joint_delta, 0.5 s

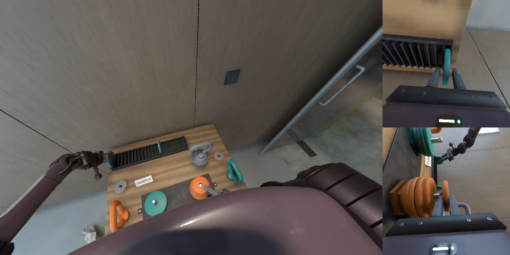R joints -19 46 -71 83 54 45 128, 238 -139 120, 75 66 0, 0 0 100, 14. L joints 31 47 -50 68 -38 -26 77, 580 360 84, 43 -1 -90, 1 100 0, 30. Torso joints 925. Base. Camera 125 -23 822, 57 -19 -80, -31 -95 0

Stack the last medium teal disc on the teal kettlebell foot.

R498488508483506517510486 L502490497484509504491500 B500500500
